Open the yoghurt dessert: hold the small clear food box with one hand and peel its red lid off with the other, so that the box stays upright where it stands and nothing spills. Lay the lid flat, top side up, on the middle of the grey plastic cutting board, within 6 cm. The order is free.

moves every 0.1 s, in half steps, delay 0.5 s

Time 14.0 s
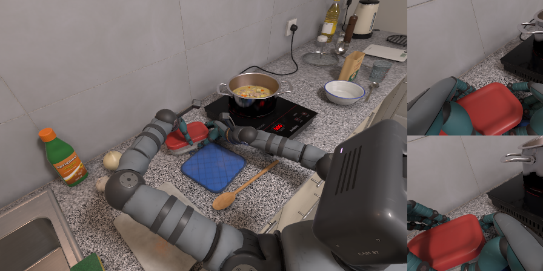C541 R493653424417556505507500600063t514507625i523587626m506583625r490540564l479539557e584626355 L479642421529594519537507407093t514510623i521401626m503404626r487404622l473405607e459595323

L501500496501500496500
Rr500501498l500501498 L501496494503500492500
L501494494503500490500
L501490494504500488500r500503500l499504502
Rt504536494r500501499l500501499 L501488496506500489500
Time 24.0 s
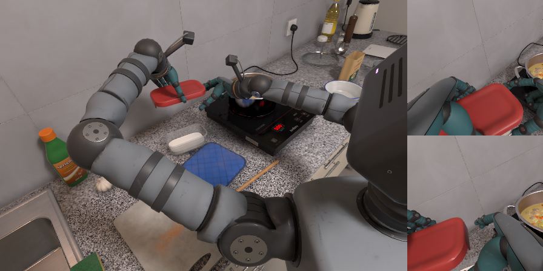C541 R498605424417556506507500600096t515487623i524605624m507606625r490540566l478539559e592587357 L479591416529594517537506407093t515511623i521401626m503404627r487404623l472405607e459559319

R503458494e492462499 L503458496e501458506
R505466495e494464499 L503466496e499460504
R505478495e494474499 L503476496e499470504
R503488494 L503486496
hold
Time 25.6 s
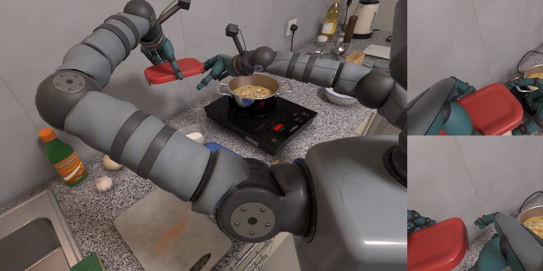C541 R498588424417556506507500600096t515487623i524605624m507606625r490540566l478539559e592567357 L479573416529594517537506407093t514511623i521401626m503404627r487404623l472405607e459540319

R520500487503500496500 L499510480
R533498478505498493500 L499522466502498500500
R546498470505496491500 L497534449
R557500465506494489500 L496540437500498500500
R566498460506494487500 L495548429
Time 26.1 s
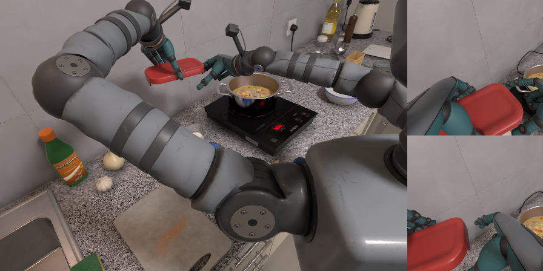C541 R498587424417556506507500600096t515487623i524605624m507606625r490540566l478539559e592567357 L479573416529594517537506407093t514511623i521401626m503404627r487404623l472405607e461534318

R572500459506494485500 L494554425500498500500e478536440
R576502458508494485500 L494558423e491516434
R579502456508492485500 L495558421500498502500e501502434
R583502453508492483500 L493560416498496500500e509494433
R585500451509492481500 L492564412498496500500
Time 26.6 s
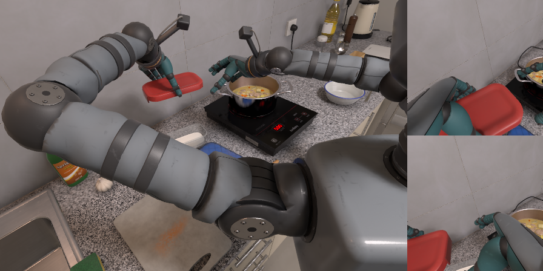C541 R509588418422562506504495600096t515487623i524605624m507606625r490540566l478539559e605565359 L477582404528594519538507408093t514511623i521401626m503404627r487404623l472405607e457537308

R587500451509492481500 L490566412
R587502451509492481500 L490566412500498500500
R587504453509492481500 L490564412500496500500t498463502r499503501
R587502453509492481500 L492564412
R583502453509492481500 L492566412498498500500
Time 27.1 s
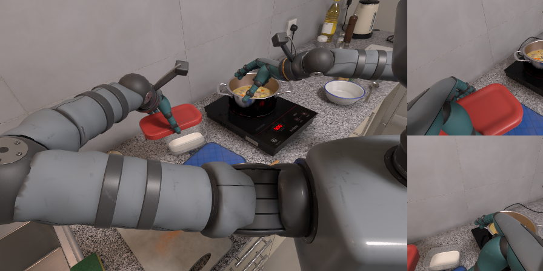C541 R531589406432573508497487599096t515487623i524605624m507606625r490540566l478539559e627562356 L474598383528594520541507409093t514511623i521401626m503404627r487404623l472405607e455541288

R579502454506492483500 L492568412498496500500r500502500
R570502461506494485500 L491570416
R559502468506494487500 L492574422498498500500
R546502474504496488500 L493576434498498500500
R537500481503496492500e523492467 L495576447
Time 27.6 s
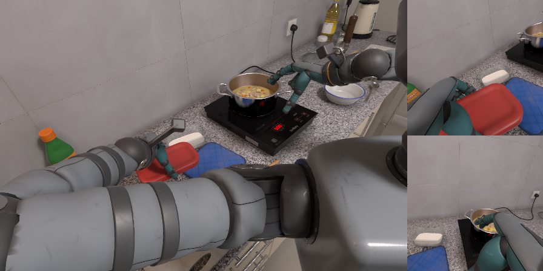C541 R553590395443582510489480597096t515487623i524605624m507606625r490540566l478539559e648558345 L472614361528594522543508410092t514511623i521401626m503404627r487404623l472405607e462540270

R522500489e515494478 L497570461
R509500493500500498500 L501562478
L500546488
L499530492500500500500
L501516494
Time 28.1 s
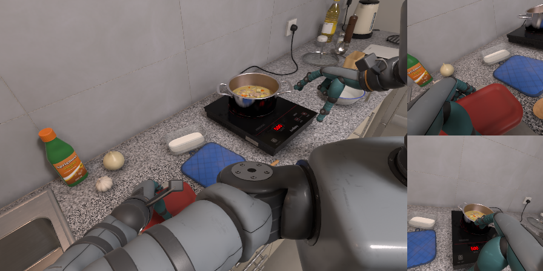C541 R572590385455588513481476595096t515487623i524605624m507606625r490540566l478539559e661558332 L469636339528593522545508411093t514511623i521401626m503404627r487404623l472405607e467552255

hold
hold
hold
hold
hold
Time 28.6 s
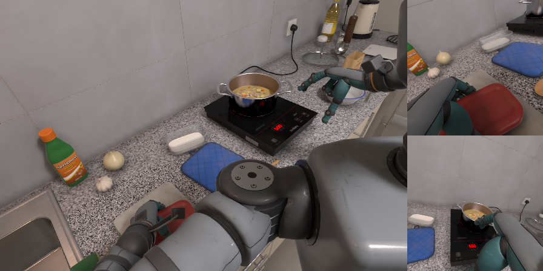C541 R573591384456589513480476595096t515487623i524605624m507606625r490540566l478539559e663557329 L468650334528593522545507411093t514511623i521401626m503404627r487404623l472405607e468565251

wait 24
Lt499474503i499504501m502518499r501502500l499502501
Lt499493501i500501500m501505500r500501500l500501500
Lt500501500i500499500m500499500r500499500l500499500
Lt500501500i500498500m500499500r499498500l500499499
Lt499501500i500497499m500498500r500497500l499497499
Lt500501500i500497499m500498500r500497500l500498499
Lt500504499i500492497m500492499r500492499l500494497
Lt501507496i500488494m500486495r500488496l500488493
Lt501504497i500491495m500488495r501489496
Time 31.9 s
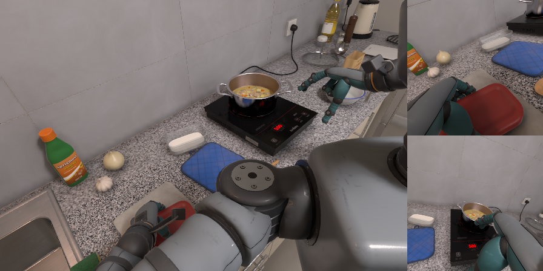C541 R573591384456589513480476595096t515487623i524605624m507606625r490540566l478539559e663557329 L468650334528594522545507411095t515512622i521401626m504404627r487404623l473405607e468566251

Li500496498r501493497
Lt500499500m501498499
Lr500498499l500499499
L502496498t500503499i500496498m501496498r500495497l500496497
L502480498
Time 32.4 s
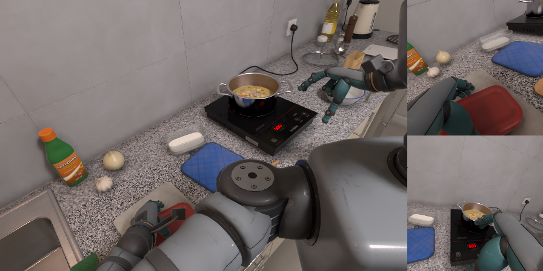C541 R573591384456589513480476595096t515487623i524605624m507606625r490540566l478539559e663557329 L468650334528593522545507411096t515517621i521393623m503395626r487395622l472398603e468566251

L500460498t500503498m500497498
L500440500
L503424508
L506418531
L510426558500500502500
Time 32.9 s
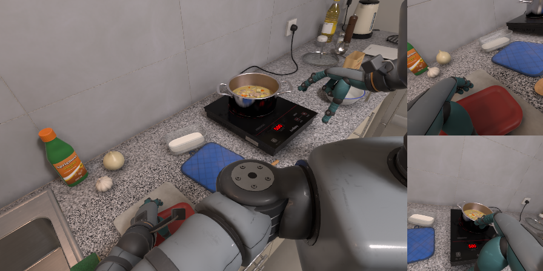C541 R573591384456589513480476595096t515487623i524605624m507606625r490540566l478539559e663557329 L468650334528593522545507411096t515519619i521388621m504387622r487387618l472391599e468566251

L513452581
L513474595498500502500
L513488601497502504500
L512496603
L514498603501500504500
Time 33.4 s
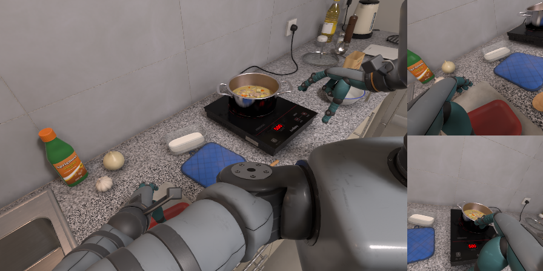C541 R573591384456589513480476595096t515487623i524605624m507606625r490540566l478539559e663557329 L468633338527594522545507411096t515522617i521384619m504384620r488384616l472387596e469548254

L514496603499500504500
L514496603499500504500
L515498601499502504500
L513498601499502504500
L513498599499500504500
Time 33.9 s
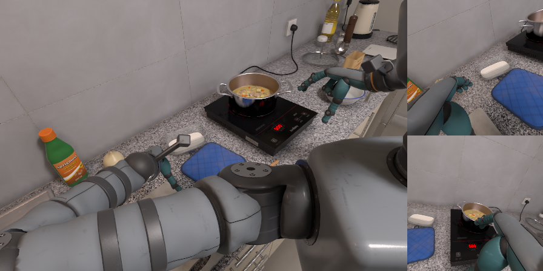C541 R573591384456589513480476595096t515487623i524605624m507606625r490540566l478539559e663557329 L472626364526595519544506410096t515522617i521384619m504384620r488384616l472387596e454555273

L512498588501500504500
L510498574501500504500
L507498555
L505498535e512508542
L502498514500500502500
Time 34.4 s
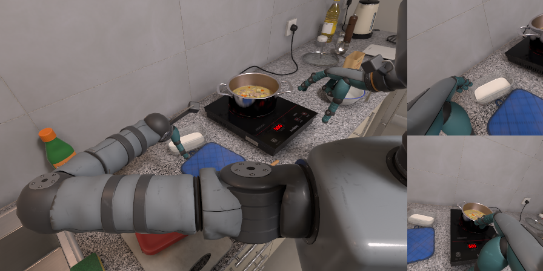C541 R573591384456589513480476595096t515487623i524605624m507606625r490540566l478539559e663557329 L476626393524596517543505410096t515522617i521384619m504384620r488384616l472387596e448568301

hold
hold
hold
L502498498
hold
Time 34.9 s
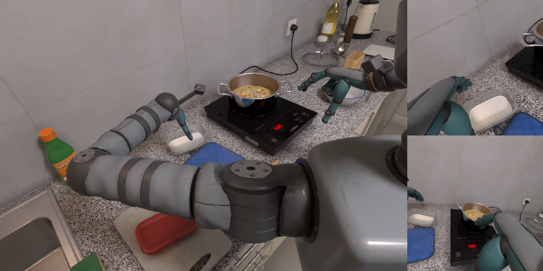C541 R573591384456589513480476595096t515487623i524605624m507606625r490540566l478539559e663557329 L478626411522596516543506410096t515522617i521384619m504384620r488384616l472387596e451575319

L502498500
hold
hold
hold
hold
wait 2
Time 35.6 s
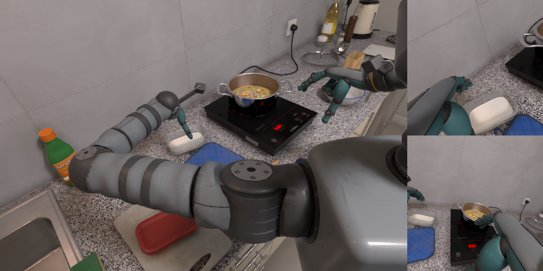C541 R573591384456589513480476595096t515487623i524605624m507606625r490540566l478539559e663557329 L478626413521596516543506410096t515522617i521384619m504384620r488384616l472387596e452575320

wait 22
L502500498
L503508504
L504520513502502500500
L505532523
L504540527500502502500
L505546525
L505548521t500498502i500503502m500503502r500503502l500503502
L504544513t500497501i500505502m500501500
L501536504t500489504i500509503m500503501r500506503l500505503
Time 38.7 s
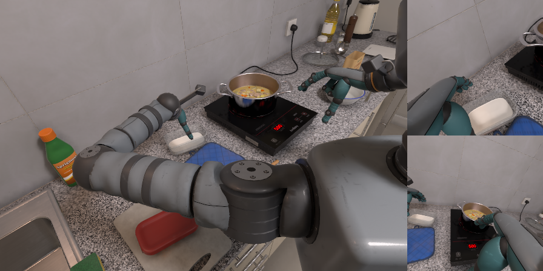C541 R573591384456589513480476595096t515487623i524605624m507606625r490540566l478539559e663557329 L478628414521596516542506410096t515522617i521384619m504384620r488384616l472387596e452576322

L500526498t500497502i501504502m500504503r500504502
L503516496t500499501m500504503
L503508496t500502500r500501501
Lt500494502i500503501m500502500
Lt500483504i499509503m500505501
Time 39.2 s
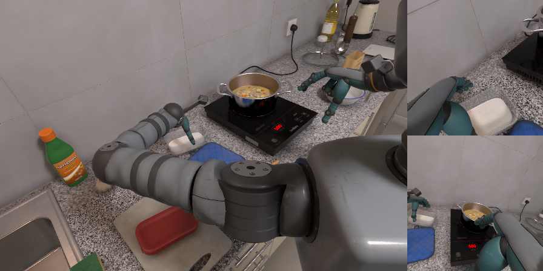C541 R573591384456589513480476595096t515487623i524605624m507606625r490540566l478539559e663557329 L479641421521596516541506409096t515519619i521388621m504386621r488386618l472390598e456581329

Lt500499501i500502502m500503502r500502501l500503503
Lt500499501i500505502m500507502r500508502l500507505
Lt500498501i500508501m500510501r500512502l500509506
Lt500493501i500508501m500512500l500509505
Lt500493501i500510500m500512500r500511500l500507503
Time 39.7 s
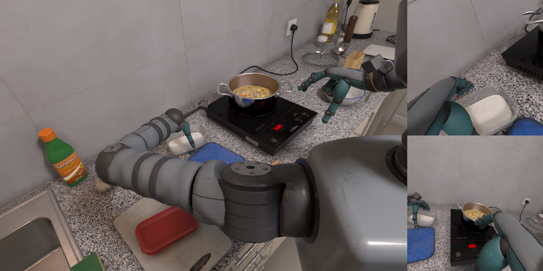C541 R573591384456589513480476595096t515487623i524605624m507606625r490540566l478539559e663557329 L479645421521596516541506409096t515514622i521392623m504391623r488390620l472392599e457583329

Lt500499500i500499500m500511500r500511500l500509504
Lt500486502i500506501m500501500r500505500l500503501
Lt500469502i500512502m500501500r500502500
Lt501457500i499519501m500504500r500503500
L500496500t499460499m500507500
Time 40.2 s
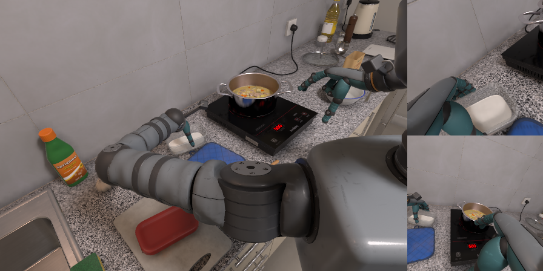C541 R573591384456589513480476595096t515487623i524605624m507606625r490540566l478539559e663557329 L479645421521596516541506409088t515506624i521402625m504404625r488401622l472402606e457583329

L498496502500496498500i500521501m500509500l500503501
L495496505500490498500r501505500
L493496509500484500500t497462498
L488496511502480500500
L488496513502480500500
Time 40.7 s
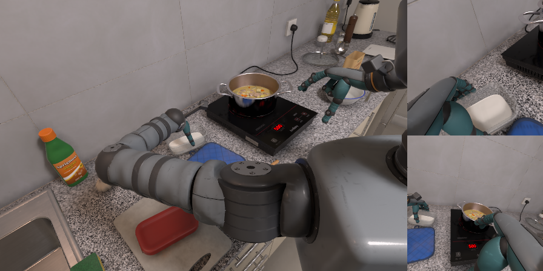C541 R573591384456589513480476595096t515487623i524605624m507606625r490540566l478539559e663557329 L479645421521597516541506409084t517503625i521404625m504405625r487407622l472406607e457583329

L488498511500480500500
L491498509500484500500t496461498l500502501
L493498505500488500500
L497498504500492500500
L500498500t496462498m501508499r501506500l500501500
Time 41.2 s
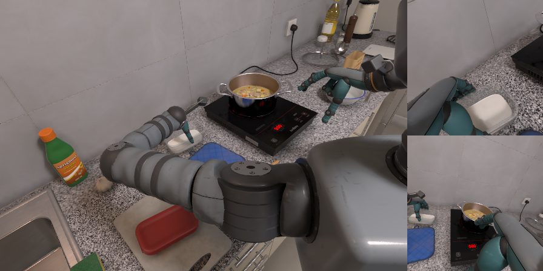C541 R573591384456589513480476595096t515487623i524605624m507606625r490540566l478539559e663557329 L476645424519596519553506415083t517503625i521404626m504406626r487407622l472406607e458584331

hold
hold
Ll500503501
hold
L503498496
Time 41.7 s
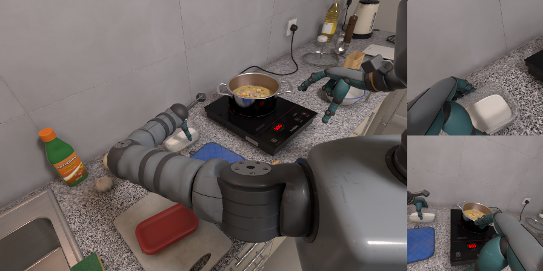C541 R573591384456589513480476595096t515487623i524605624m507606625r490540566l478539559e663557329 L474645427517596521562506422083t516503624i521404626m504406626r487406621l472405607e460585334

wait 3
Lt497469500i500516501m501507500r500505501l499502501
Lt499488501i500506501m500502500r500502500l500501500
Lt500501500i500499500m500499500r500499500l500499500
Lt500501500m500499500
Lt500501500i500498500m500498500r500498500l500498499
L503498496t500500501i500498500m500497500r500497500l500497499
Lt500503500i500496500m500493500r500494500l500494497
Lt500509498i500490498m500488499r500487499l499489494
Lt500514494i500488496m500486497r500485497l499489494
Lt500509496i500491496l500493496
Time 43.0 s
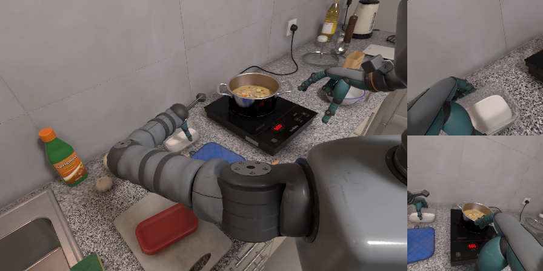C541 R573591384456589513480476595096t515487623i524605624m507606625r490540566l478539559e663557329 L474645427517596521563506422088t516507624i521403625m504405625r488406621l473405607e460585334

Lt500503498l500496497
hold
hold
hold
hold
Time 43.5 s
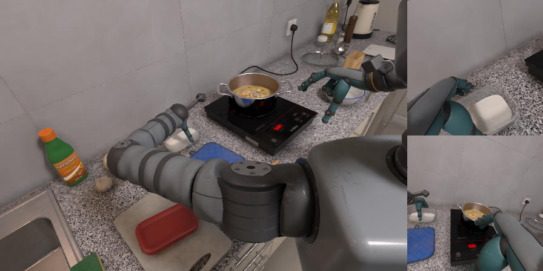C541 R573591384456589513480476595096t515487623i524605624m507606625r490540566l478539559e663557329 L474645426517596521563506422096t516519620i521391623m504391624r487391620l472393601e460585334

hold
L503496496t500501499i500499499m500498499r500498499l499498499
L503482496t500503498i500497498m500497498r500497498l499497498
L503464494r500497498
L506444485l500499499
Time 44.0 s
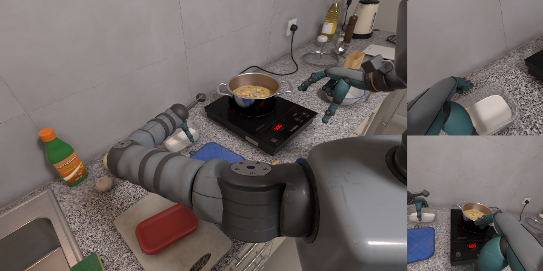C541 R573591384456589513480476595096t515487623i524605624m507606625r490540566l478539559e663557329 L474645426517596521563506422096t516518620i521388621m504388623r487388619l472390598e460585334

L510428473
L516422456
L522424438
L526432425
L527440417
L525446421
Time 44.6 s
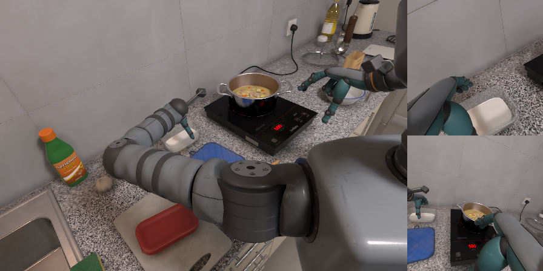C541 R573591384456589513480476595096t515487623i524605624m507606625r490540566l478539559e663557329 L474640426517596521563506422096t516521618i522386619m504385621r487385617l471388597e459582332

L522454430
L520464444
L516474460
L509486477
hold
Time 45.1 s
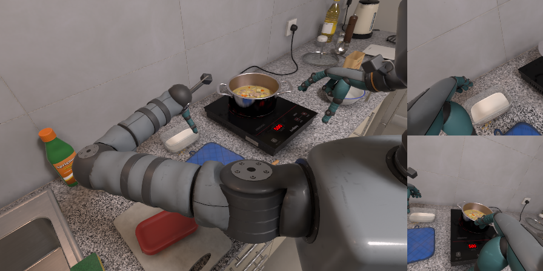C541 R573591384456589513480476595096t515487623i524605624m507606625r490540566l478539559e663557329 L480618408516596522563507422096t516521618i522385619m504385621r487384616l472390598e452574320

hold
hold
hold
hold
hold
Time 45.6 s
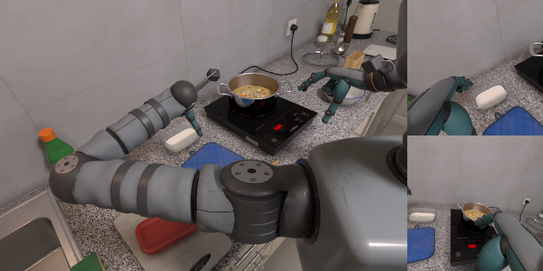C541 R573591384456589513480476595096t515487623i524605624m507606625r490540566l478539559e663557329 L484610395517596521563506422096t516521618i522385619m504385621r487384616l472390598e449571312

hold
hold
hold
hold
hold
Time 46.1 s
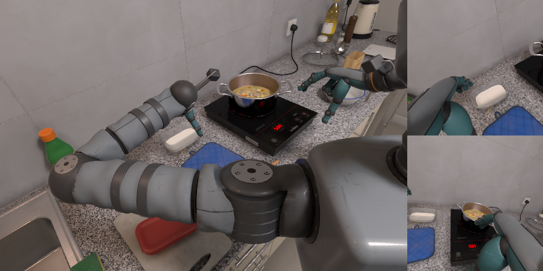C541 R573591384456589513480476595096t515487623i524605624m507606625r490540566l478539559e663557329 L484610395517596521563506422096t516521618i522385619m504385621r487384616l472390598e449571312

hold
hold
hold
hold
hold
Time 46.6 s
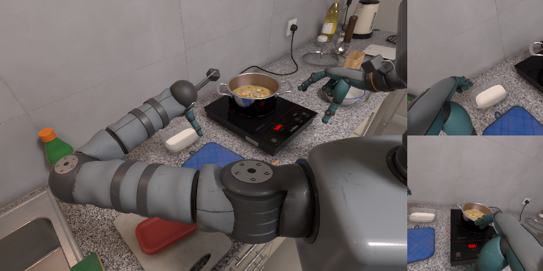C541 R573591384456589513480476595096t515487623i524605624m507606625r490540566l478539559e663557329 L484610395517596521563506422096t516521618i522385619m504385621r487384616l472390598e449571312

done
